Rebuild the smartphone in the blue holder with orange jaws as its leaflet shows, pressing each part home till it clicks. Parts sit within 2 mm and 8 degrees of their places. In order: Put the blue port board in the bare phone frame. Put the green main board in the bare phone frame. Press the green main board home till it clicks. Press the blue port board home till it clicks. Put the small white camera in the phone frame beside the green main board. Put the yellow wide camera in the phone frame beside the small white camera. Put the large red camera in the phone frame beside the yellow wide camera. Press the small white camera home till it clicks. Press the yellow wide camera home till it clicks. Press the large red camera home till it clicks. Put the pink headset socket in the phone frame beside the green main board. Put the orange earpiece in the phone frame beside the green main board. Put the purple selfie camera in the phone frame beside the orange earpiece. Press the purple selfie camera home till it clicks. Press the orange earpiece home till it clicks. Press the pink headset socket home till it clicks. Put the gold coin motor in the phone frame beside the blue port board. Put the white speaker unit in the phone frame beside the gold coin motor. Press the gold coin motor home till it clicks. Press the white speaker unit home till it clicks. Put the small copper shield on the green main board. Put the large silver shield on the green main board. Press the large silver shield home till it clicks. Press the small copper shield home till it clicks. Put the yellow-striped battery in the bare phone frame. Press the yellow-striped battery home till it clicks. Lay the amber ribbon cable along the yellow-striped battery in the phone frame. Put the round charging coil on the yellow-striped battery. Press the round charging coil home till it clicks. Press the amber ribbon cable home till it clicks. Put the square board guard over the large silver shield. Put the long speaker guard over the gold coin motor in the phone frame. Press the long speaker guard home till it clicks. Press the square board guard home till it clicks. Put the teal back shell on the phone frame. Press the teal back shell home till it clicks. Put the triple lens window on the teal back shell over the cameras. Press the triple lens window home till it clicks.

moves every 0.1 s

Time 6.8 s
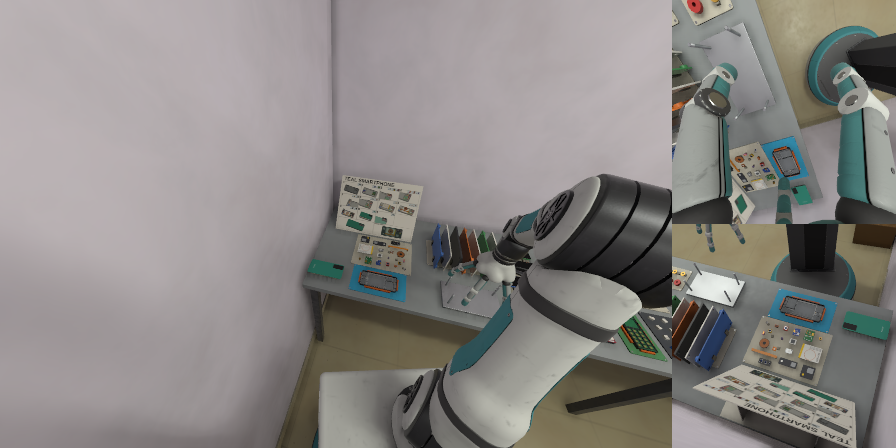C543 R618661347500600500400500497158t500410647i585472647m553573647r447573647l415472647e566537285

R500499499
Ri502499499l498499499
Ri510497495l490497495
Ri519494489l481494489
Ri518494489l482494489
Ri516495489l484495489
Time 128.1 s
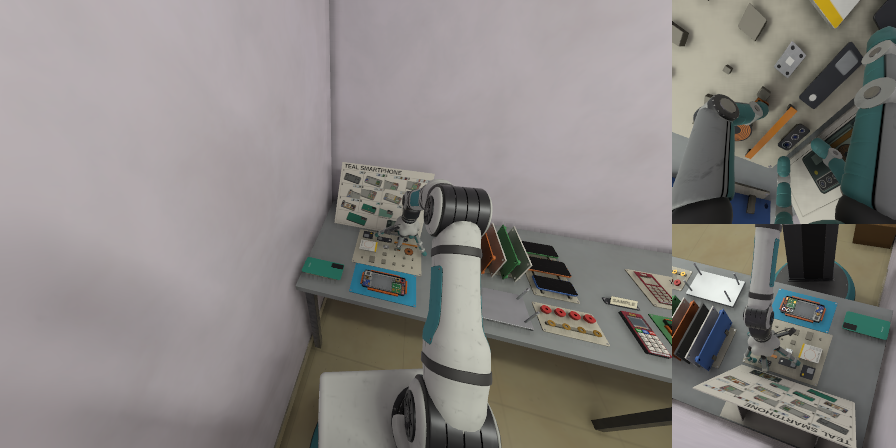C543 R577688422507599512550486585071t500457646i613463629m526536647r474536647l393465635e558569331

R502500492
R501500490t500498501
R500500489t500497501
R498500488
R498500486t500497501
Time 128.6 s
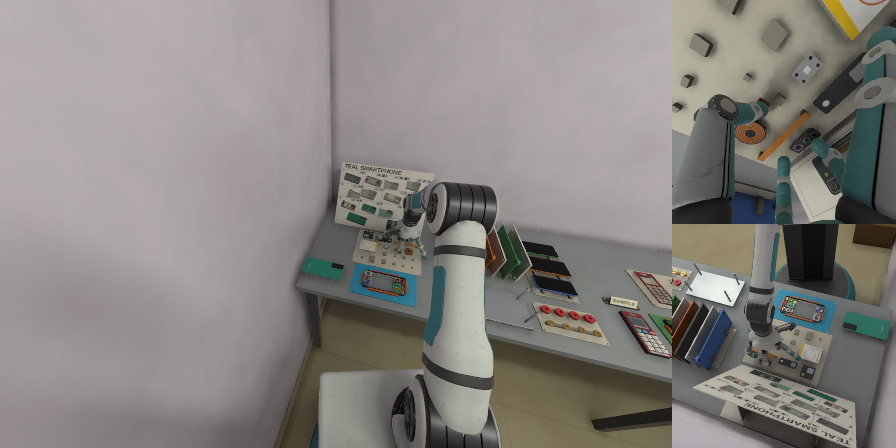C543 R577688418507599512550486585071t500457646i613463629m526536647r474536647l393465635e558566328

R497500485
R497501485t500497501
R497501485
R497501484
R497501484t500497501
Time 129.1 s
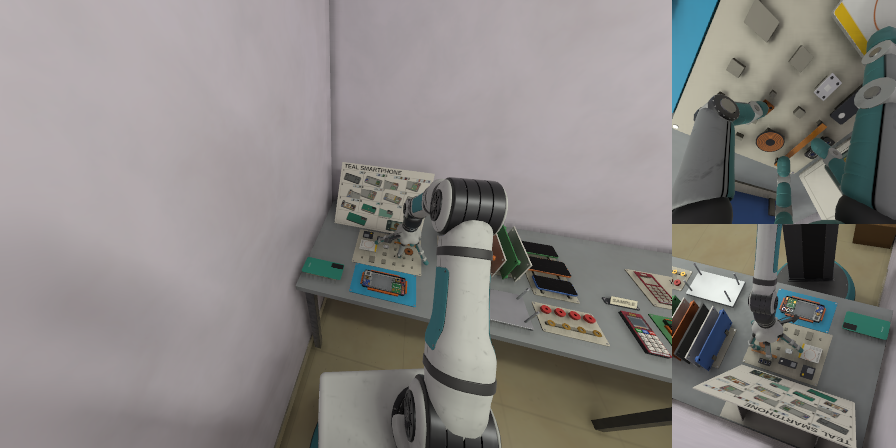C543 R575688410507599512550486585072t500457647i613463629m526536647r474536647l393465635e557561325

R497501485
R498500486t500499500
R498499486t500500499
R498499487
R498499490t500501500
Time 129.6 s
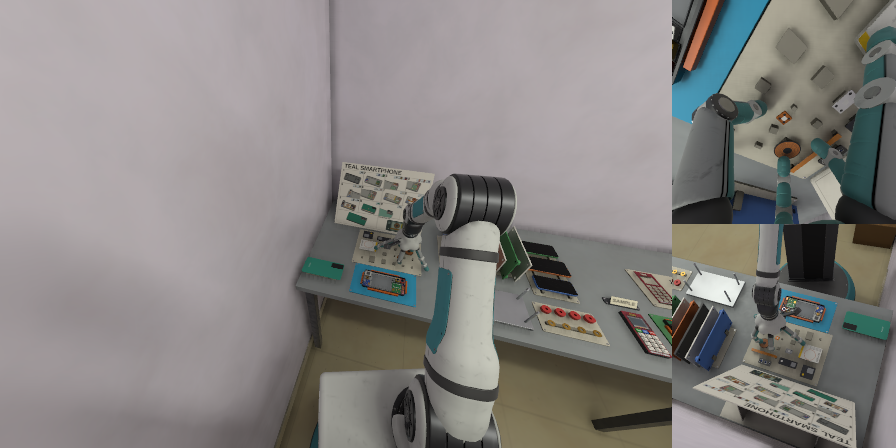C543 R573688403507599513550486585073t500455646i613463629m526536647r474536647l393465635e556557321

R499499492
R499499493
R500496496
R500493498t500501499m499499499r501499499l494498494
R500488499t500505495m497496495r503496495
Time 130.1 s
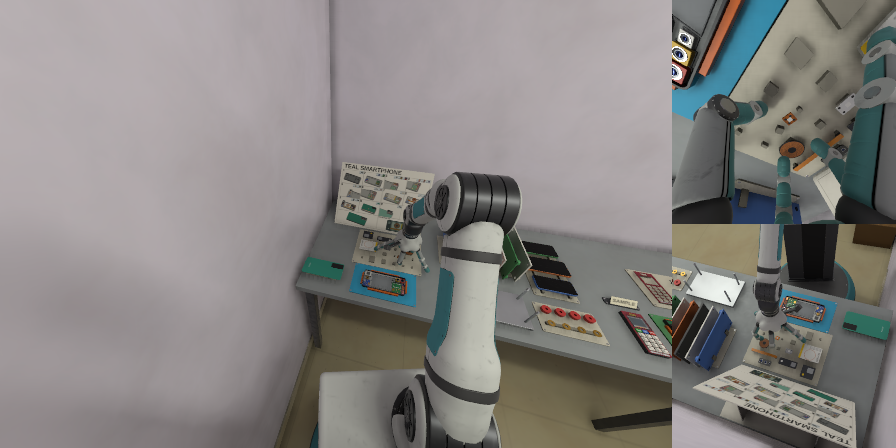C543 R573686401507599513550486585070t500457646i613463629m525535646r475535646l393465634e556555319

R500485499t500508491m495494491r505494491
R501487499t500510488m494492488r506492488
R501491499t500510491m494492491r506492491
R501495499t500506498m500500501r500500501l496499496
R500497499t500499502i496501504m501501502r499501502l498499498
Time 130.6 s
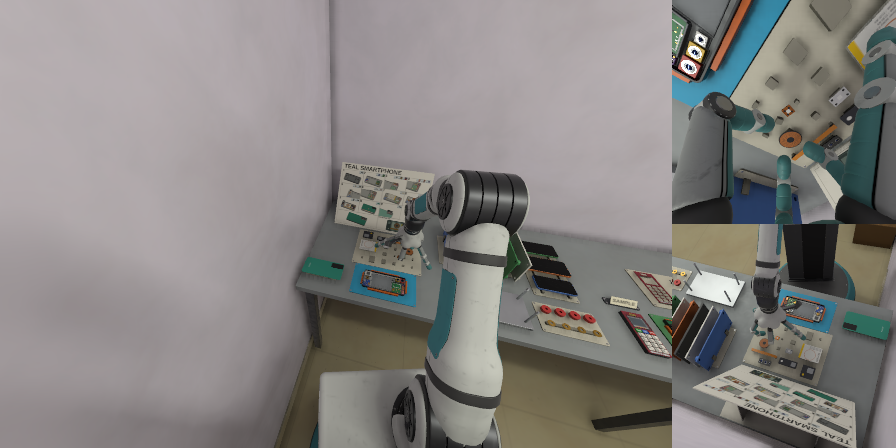C543 R573681401507599513550486585046t500470634i613463629m519526635r481526635l392465633e555553317

Rt500495503i501500500m500499498r500500498l495499496
Rt500498497
Rt500504496m498498496r502498496
Rm498498499r502497499l497499497
Rm498498500
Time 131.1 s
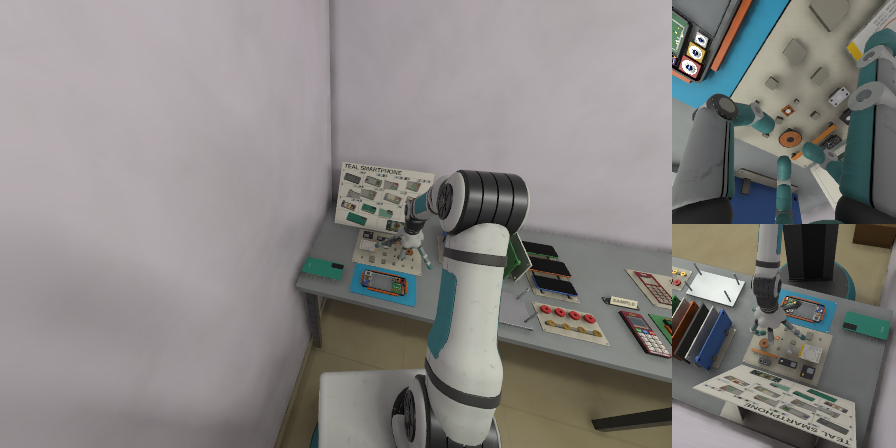C543 R573681401507599512550486585043t500471633i612464630m517524633r483524633l389464631e555553316

hold
Rt500501500
R501499501t500498502m501501501r499501501
R501500504t500494507m504505506r497505506
R502501508t500490511m507509511r493509511
R503502513t500488511m507510511r493510511
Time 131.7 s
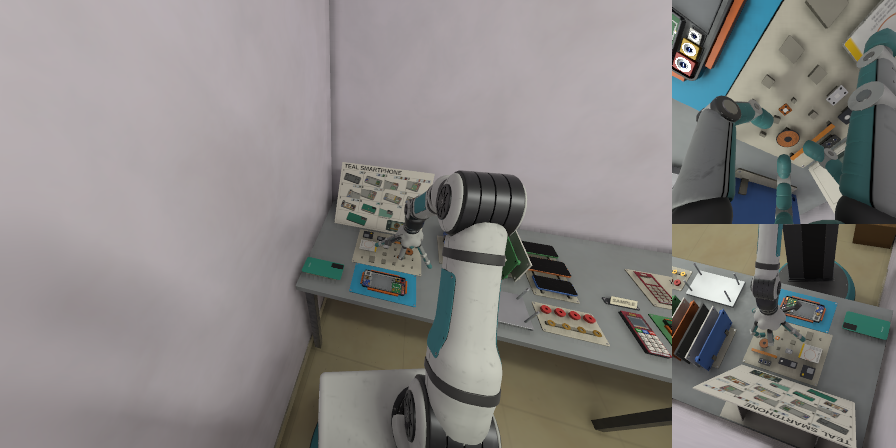C543 R573682402507599512550486585048t500467637i612464630m519526637r481526637l389464631e556554318

R504502517m506508508r494508508
R504503517
R504502515
R503501511
R502503507t500499500
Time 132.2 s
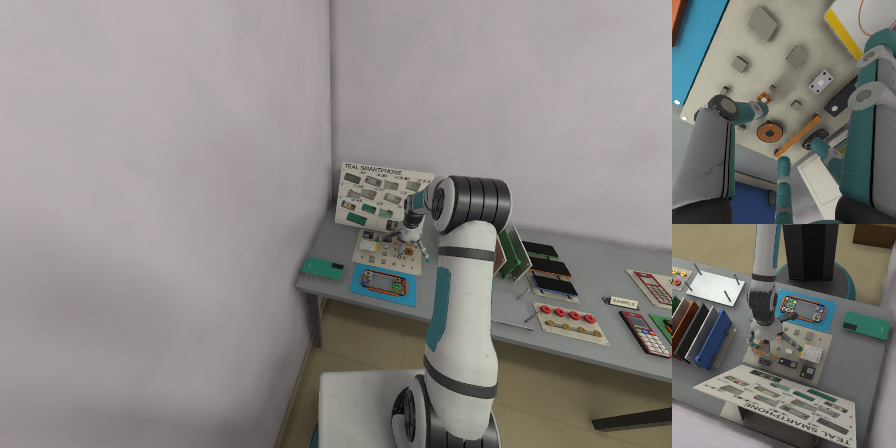C543 R575683411507599512550486586071t500457646i612464630m526536647r474536647l389464631e557559323

R501509503
R500511501
R500509499
R500504499
R500501499
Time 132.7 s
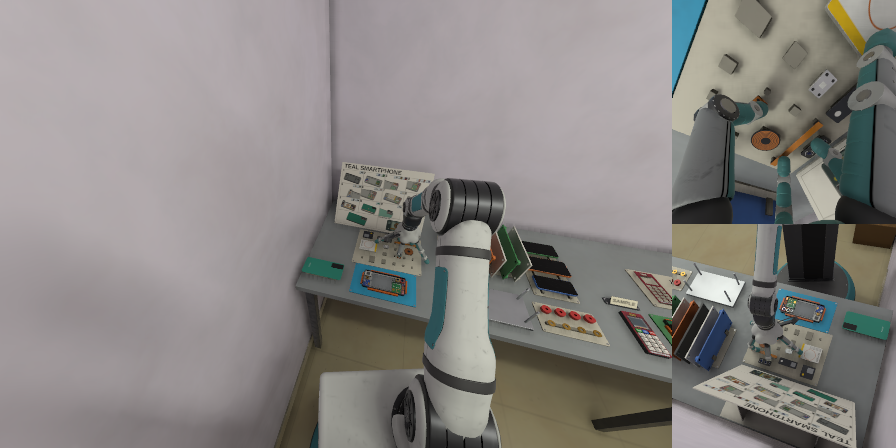C543 R575688412507599512550486585072t500457646i612464630m526536647r474536647l389464631e557562325

R500501498
R500501497t500499500
R500501495
R500500492t500497501
R499500489
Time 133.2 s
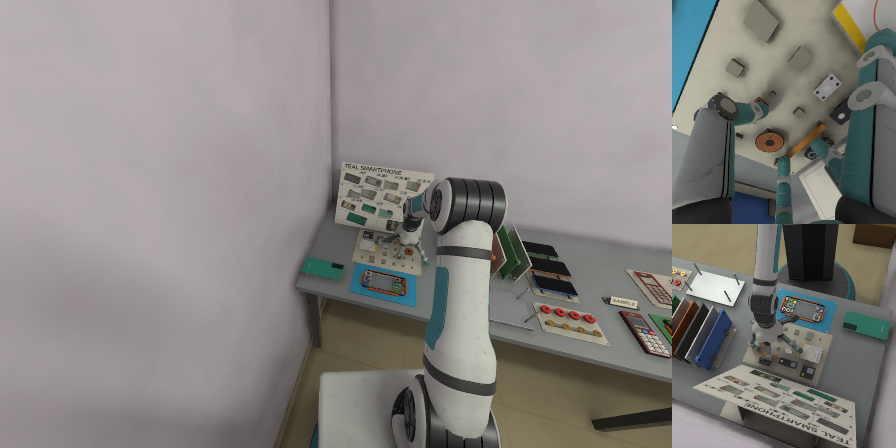C543 R575688410507599512550486585071t500458646i612464630m526536647r474536647l389464631e557561325

R499500487t500497501
R499501487t500497501
R499501487
R498501487t500496501
R499501488
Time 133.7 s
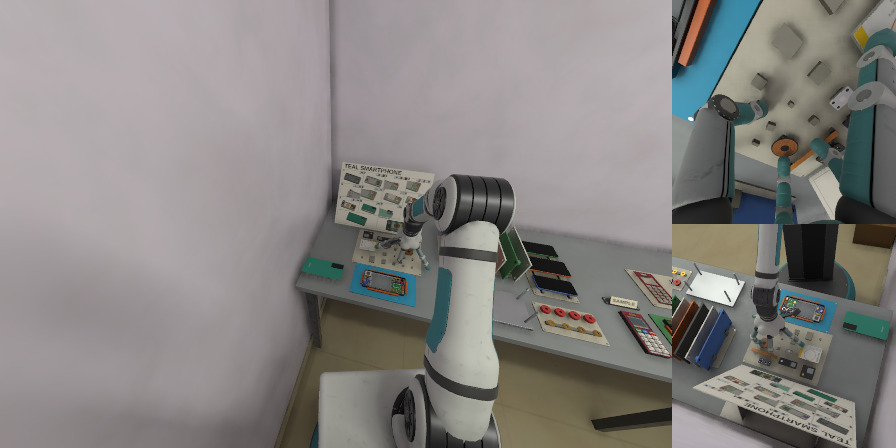C543 R574688404507599512550486585072t500457646i612464630m526536647r474536647l389464631e557558322

R499501490
R500501493
R500500495
R500496496
R500492498t500502497m498497496r502497496
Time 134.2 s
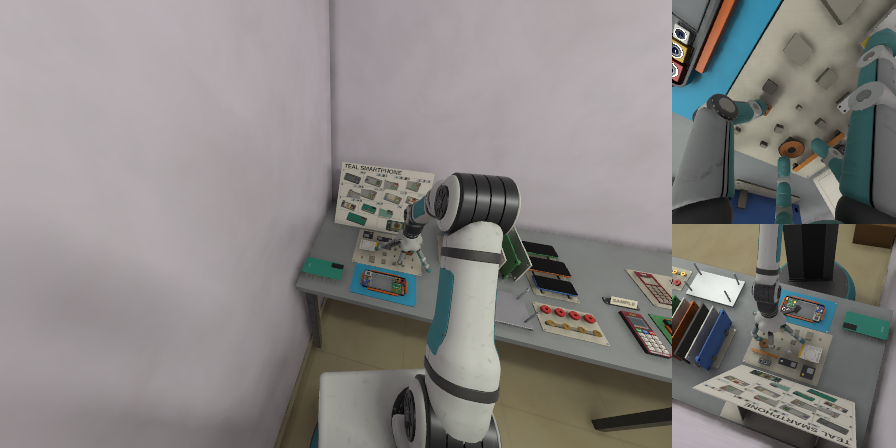C543 R574687401507599512550486585073t500454647i612464630m526536647r474536647l389464631e556556320

R500486499t500508492m496494492r504494492
R501485499t500511489m494492489r505493489
R501489499t500511489m494492489r506492489
R500493499t500509494m499498498r501498498
R500496500t500500501i499500500m500500501r500500501l500499500
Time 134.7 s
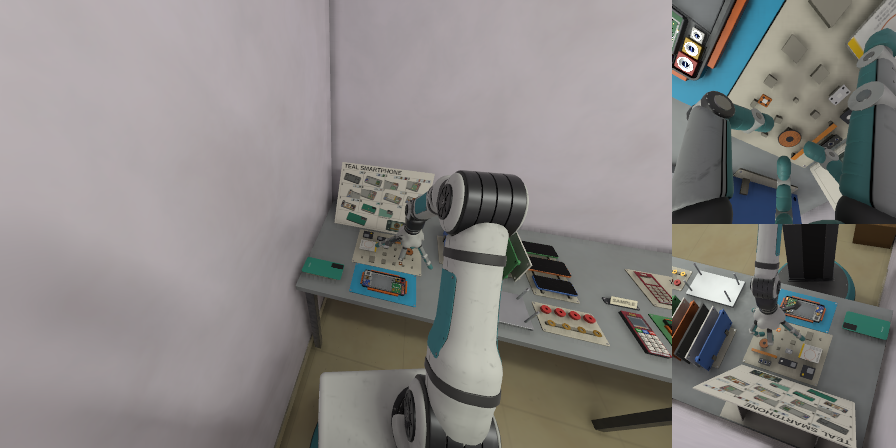C543 R574681401507599513550486585048t500470634i612464630m519527635r480527635l389464631e556553317

Rt500494505i501499499m500500499r500500499l498499498
R501499499t500497500m498497496r502497496
Rt500503496i503499497r502497497
Rt500505496m498497499r502497499
R500499499t500505498r502498500
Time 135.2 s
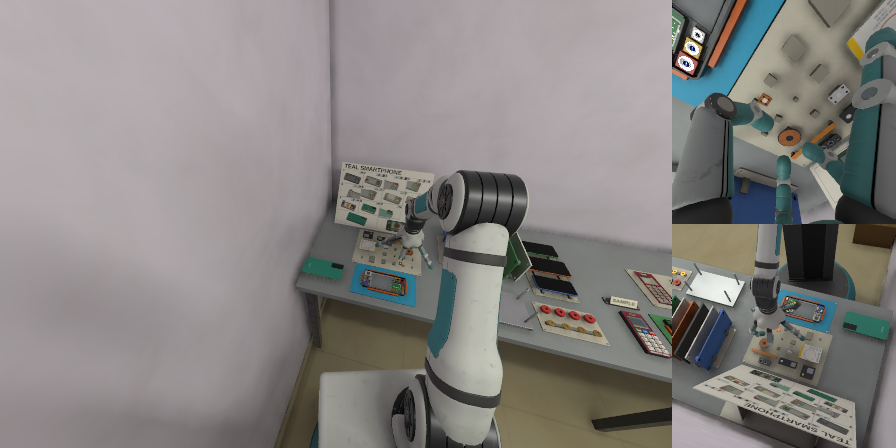C543 R574681401507599512550486585044t500469633i612463630m518524633r482524633l387463629e556553317

hold
hold
R500499499t500498500m499499499r501499499
Rt500498500i496501503m498498499r501498499l502501502
Rt500499500i501500500m499500500r500499500l501500500
Rt500499500i501500499l500500499
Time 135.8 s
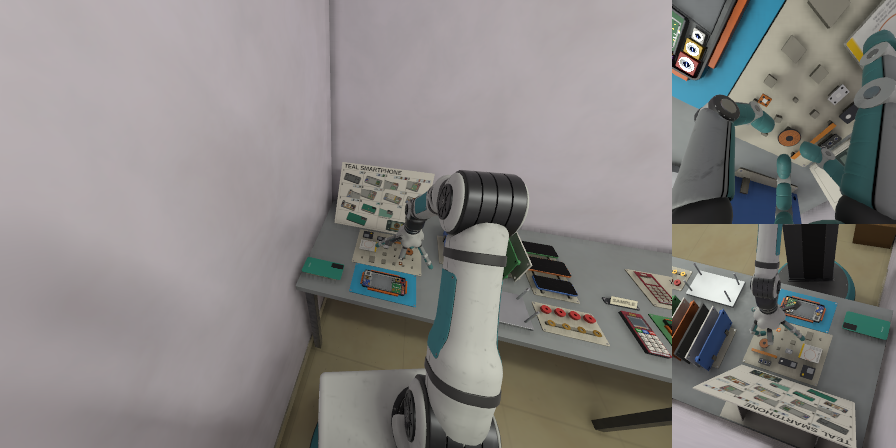C543 R573681401507599512550486585040t500470633i611464631m516522632r484522632l388464630e556553317

Rt500501499i499500501m500499499r501499499l501500501
R500500498499500500500t500499500i501500499m500499500r501499500l498500499
R497505493497500502500t500503500m498496500r503496500
R493511487494499505500t500506500
R492514484493499507500t500507500m497496500r503496500
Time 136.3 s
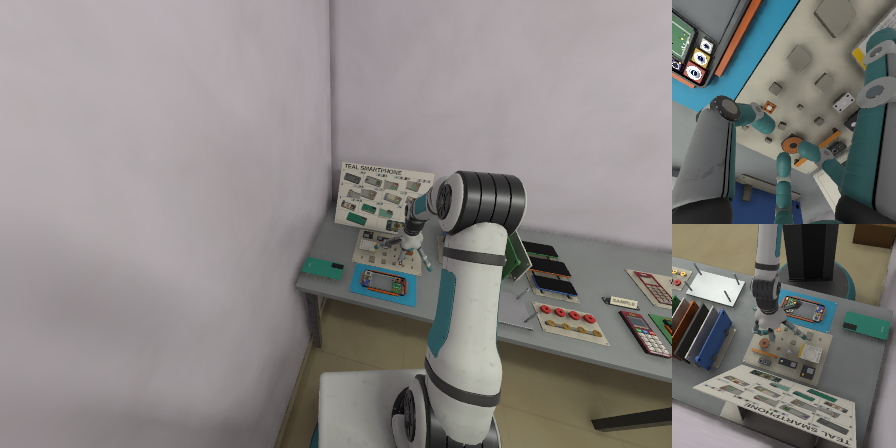C543 R572684398503600508550492586034t500472633i612464629m514519632r486519633l387464629e556554318

R492513485493499507500t500505500m497496500r503496500
R495509489495500505500t500504500
R498504494t500504500
R499500497499500501500t500502499i499500501m499499499r501499499l501500501
Rt500501500i500499500m499500500r501500500l500499500
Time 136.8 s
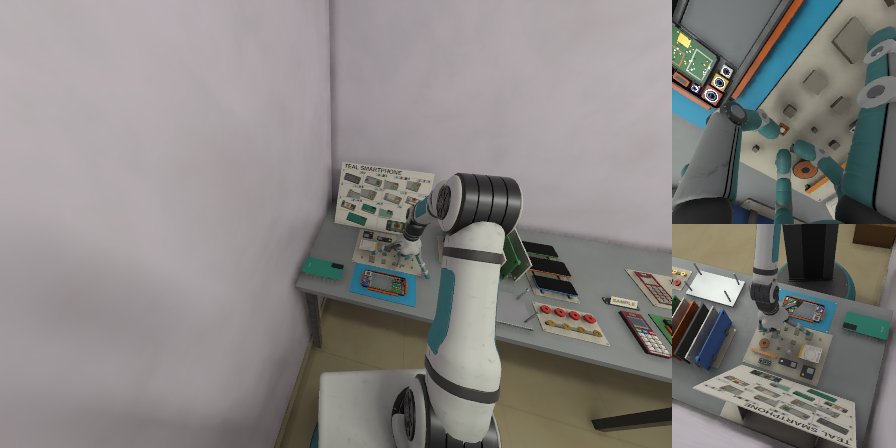C543 R569688394496600500550502587023t500479632i613464629m512516632r489515632l387464629e557556320

Rt500501500r500501500
hold
R501500500
R501505500i500501500
R501511499
R500511499500499500500r500499500
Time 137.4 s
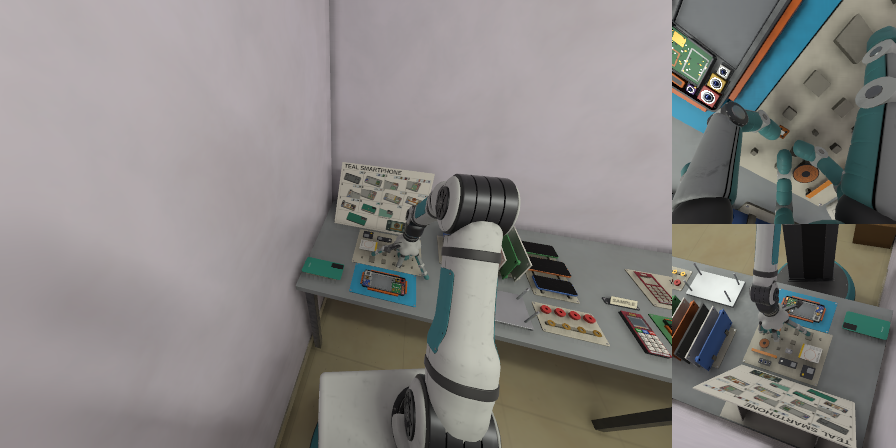C543 R569691394496600500550502587023t500480632i613464629m511516632r489516632l388463630e558558321

R500507499
R500504499
hold
R500501499
Rt500501500m500499500r501499500
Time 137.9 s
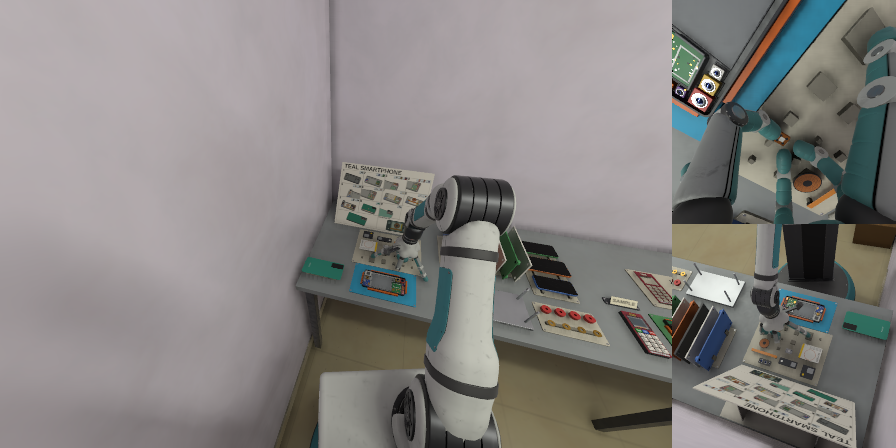C543 R569693394496600500549502587023t500480632i613464629m511516632r489515632l388463630e558559322

Rt500505500m498496500r503496500
hold
Rt500505500m497496500r503496500
Rt500505500m497496500r503496500
Rt500505500m497496500r503496500
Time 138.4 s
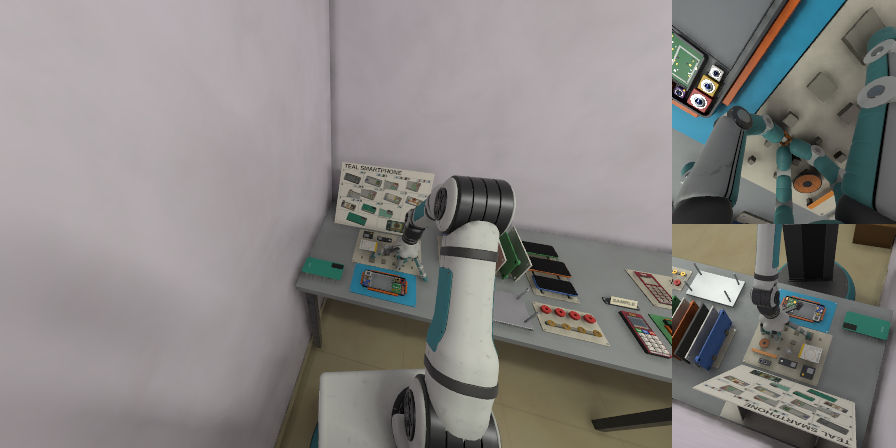C543 R569693394496600500549502587013t500486633i613464629m509512633r492511633l388463630e558559322

Rt500501499i499500501m499499499r501499499
Rt500502497i497501503m499498497r501498497l502501502
Ri496501504l504502503
R501497499i495501504l504502504
R501494499i494502505
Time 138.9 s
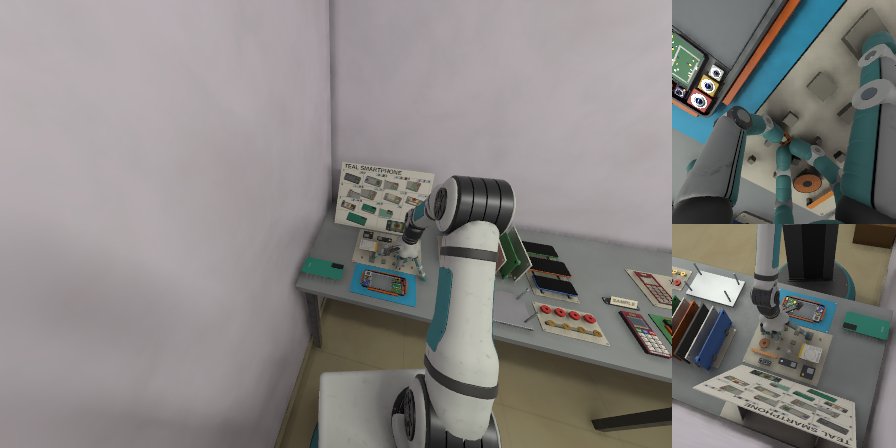C543 R569693394496600500549502587013t500485633i610464631m509512633r491511633l391465633e558559322

R501491499i494502505r502499499l501500500
R500490499i495502504
R500491499
R500494499i497501502l504501503
hold
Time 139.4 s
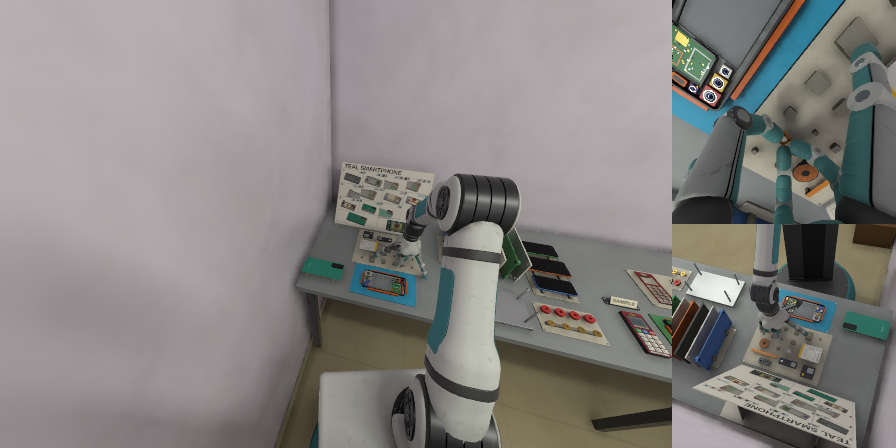C543 R569689394496600500549502587013t500485633i603467637m509512633r492511633l394465635e557557321

hold
hold
R500496500
R500494498
R497493487501498500500
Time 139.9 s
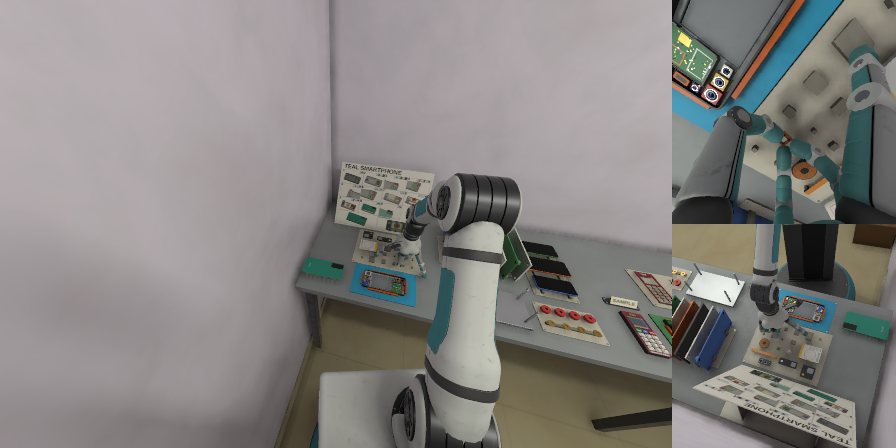C543 R569688394496600500549502587013t500486633i602467638m509512633r492511633l398467638e557556320

R494494473501496500500
R489496457500494500500
R485498445500492500500
R484499442500491500500
R486500447500492500500
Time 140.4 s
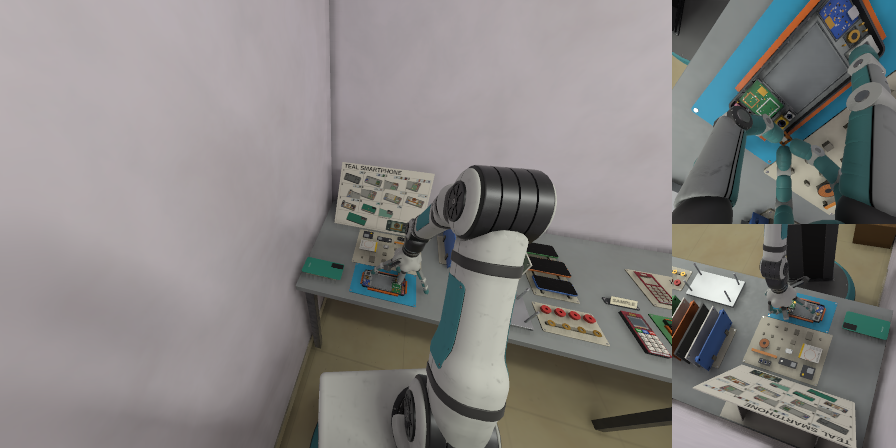C543 R563687371496600501538501592013t500486633i602467638m509512633r492511633l398467638e554545307

R491502464499495500500
R496505481499497500500
R499507493
R500508497
R500506499
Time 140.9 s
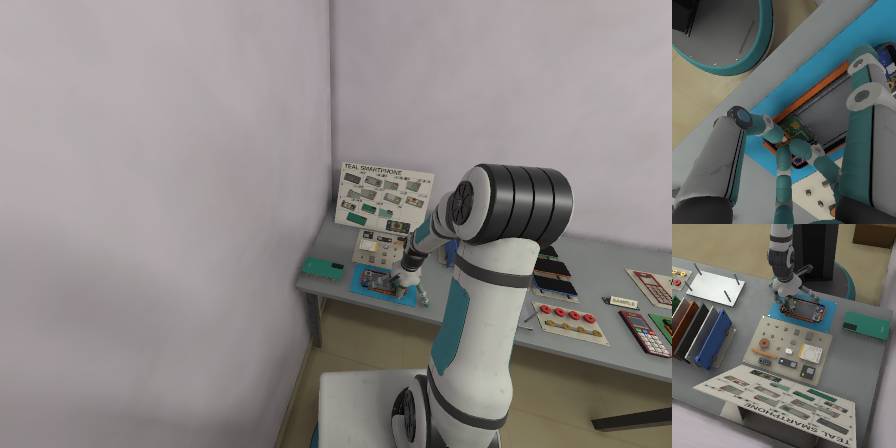C543 R560689361496600500533501594013t500486633i602467638m509512633r492511633l398467638e553543304

R500504500
hold
R501500499
hold
hold
hold
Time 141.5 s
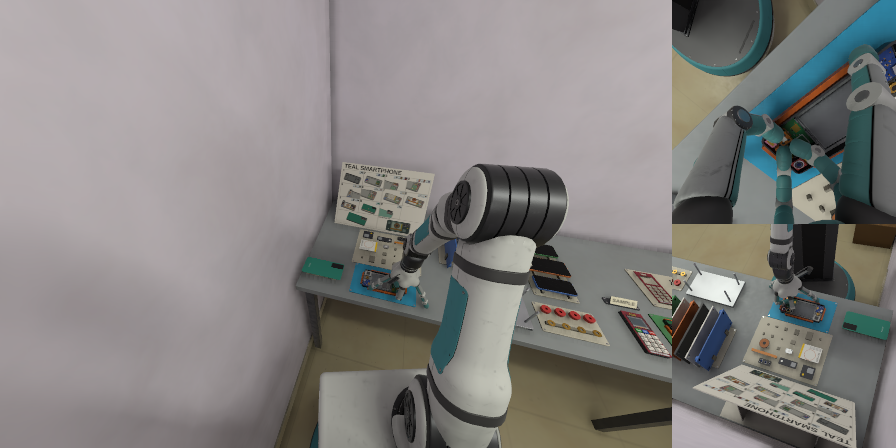C543 R560691361496600500533501594013t500486633i602467638m509512633r492511633l398467638e553544305

R500500499500501501500t500502499m499499499r501499499
Rt500501500
Rt500499500m501500500r500501500
Rm501501500
Rt500498500r499501500
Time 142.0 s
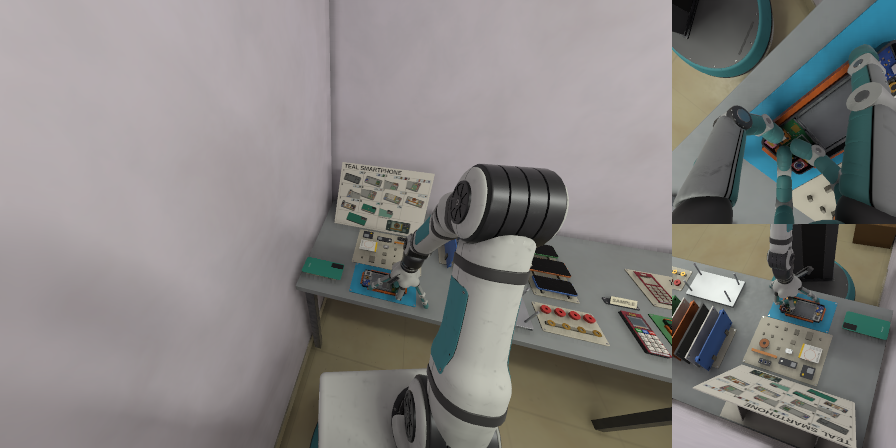C543 R560691361496600500534502594014t500485632i602467638m509512633r492512633l398467638e553544305

Rr499501500
R501499499t500498501r499501500
R501496499t500498501
R500494500
R500493505i504499497l496499497
R500493513500499500500t500499500i507497494m501501500r499501500l493498494
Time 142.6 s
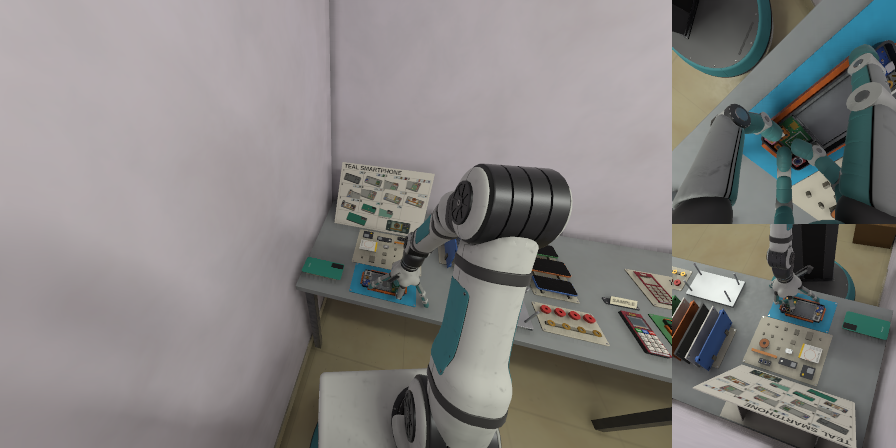C543 R560689362496600500534502594017t500483633i602467638m510513633r491513633l397466638e553543304

R499495527i509497493l492497493
R498498541500498500500i507497494l493498494
R498500553500498500500i505499496
R498500559500498500500l497499498
R497499562500497500500i502500499
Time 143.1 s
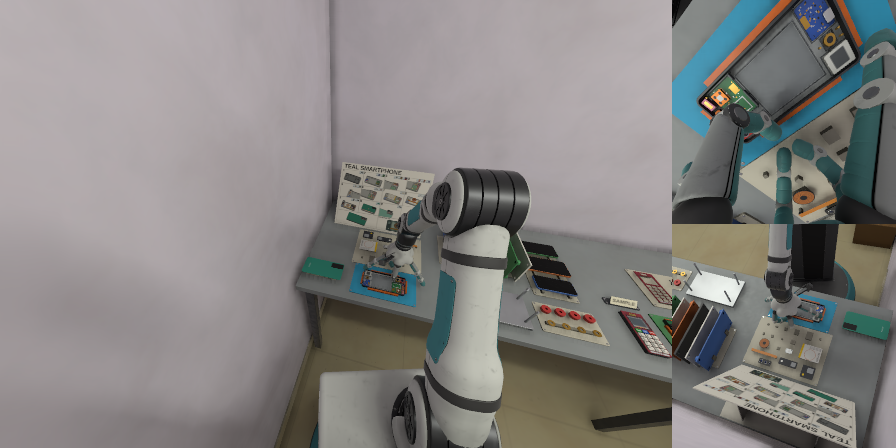C543 R559688385496600499531502595019t500482633i612464630m511514633r490514633l388464630e553552316

R497499561500497500500
R497499556500498500500
R498499549500498500500
R498499535i501499499
R499499522501499500500
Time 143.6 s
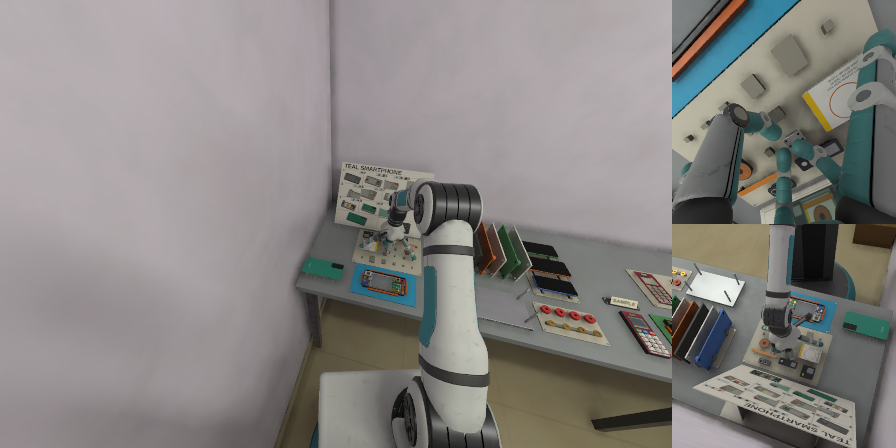C543 R557688412496600497527504596019t500482633i612464630m511514633r490514633l387463629e552567330

R500498511
R501499505
hold
hold
hold
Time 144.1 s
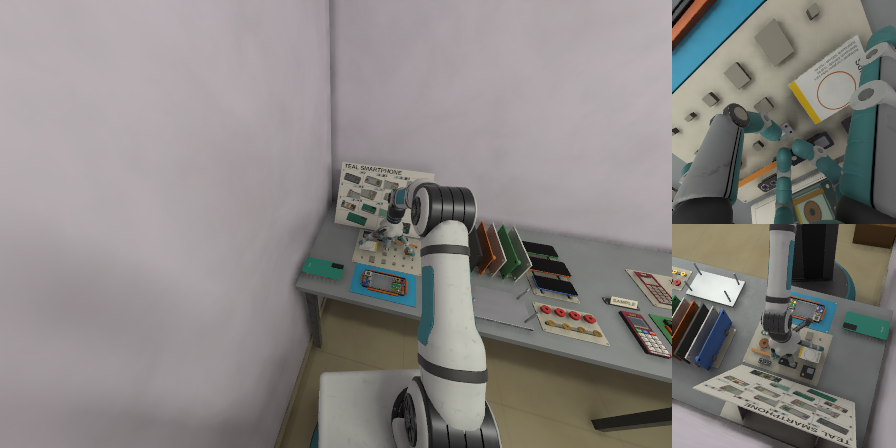C543 R557688416496600498526503596019t500482633i613463629m511514633r490514633l387463629e552570332

R500502499
R501505499
R501506499
R501505499
R500503499
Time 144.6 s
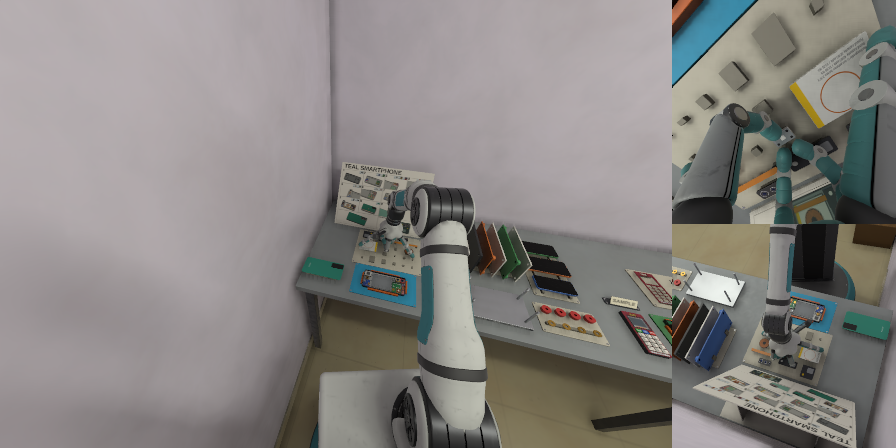C543 R557691416496600498527503596019t500482633i613463629m511514633r490514633l387463629e552571333

R500502499
hold
Rt500504500m497497500r502497500
Rt500505500m497496500r503496500
Rt500505500m497496500r503496500
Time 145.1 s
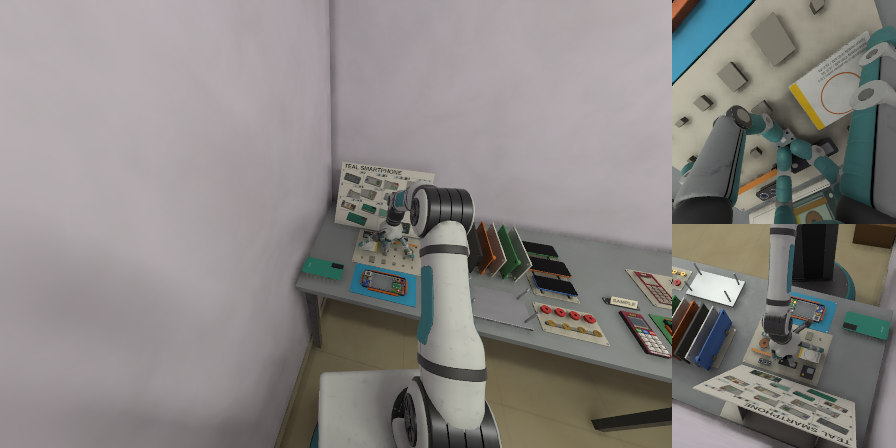C543 R557691416496600498526503596015t500485634i613463629m509513634r491512634l387463629e552571333

Rt500501499m499498498r501499499
Rt500502497i498501502r501498497l502501502
Ri496501504m499498496l504501503
R501498499i495502504m499498498l504502504
R501496499r500498499l504501503
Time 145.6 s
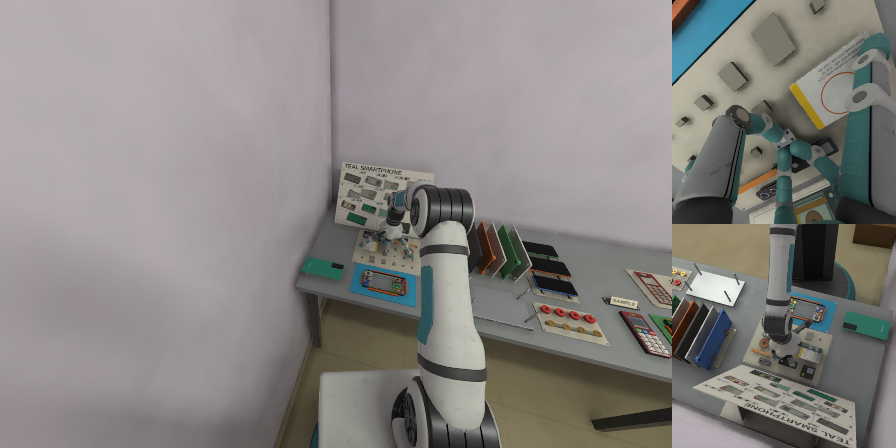C543 R557691416496600498526503596014t500484633i607465634m509512632r492512632l391465633e552571333

R501494499i498501502l505502504
R500493499l503501503
R500494499l504501503
R500496499
Rl501500501
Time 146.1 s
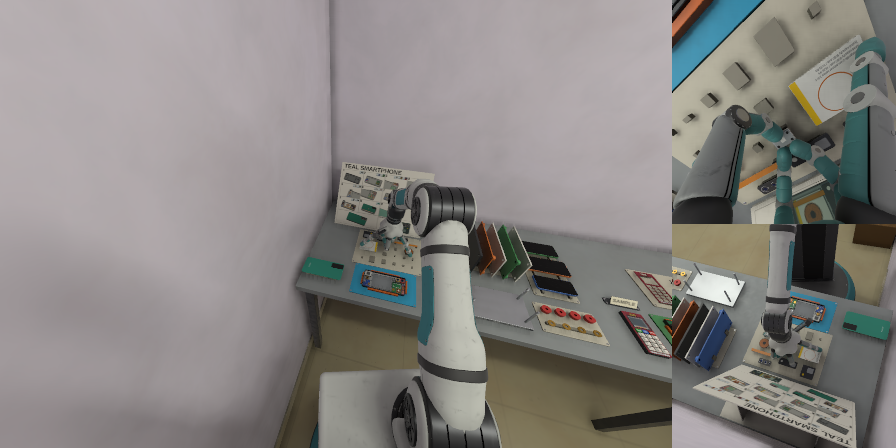C543 R557689416496600498526503596014t500484633i607465635m509512632r492512632l396466637e552570332

Rl501501501
hold
Rm500498499l499500499
hold
R501497498l500500499
R501495497
R501495489500500501500l502500501
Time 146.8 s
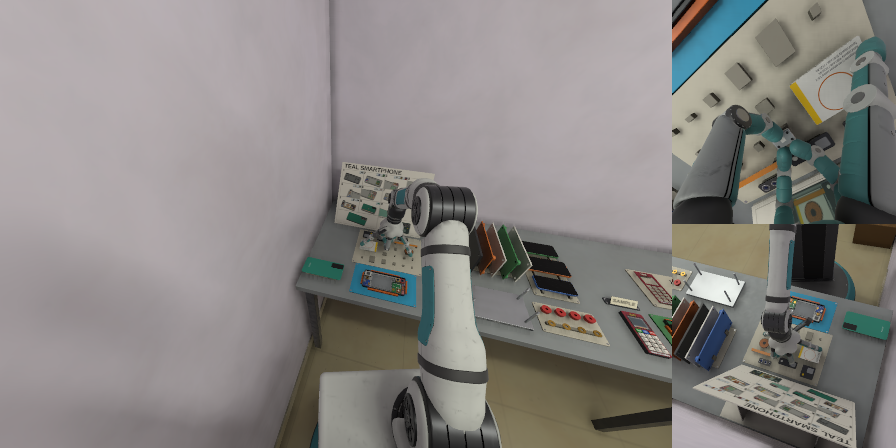C543 R557688415496600498526503596014t500484633i607465635m509512632r492512632l397467637e552569332

R502496475499500501500
R503497460498500501500
R503498448
R503499440498500501500
R504499436497499501500
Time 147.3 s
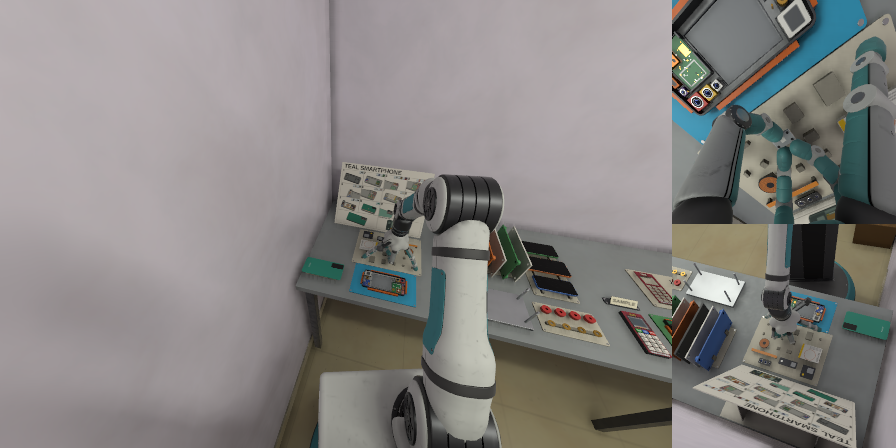C543 R558687393494600496526506596014t500484633i607465635m509512632r492512632l398467638e553556321

R504499438497499500500
R503499444497500500500
R503500457t500503498i499500500r499498500
R502501472498500501500
R501503486
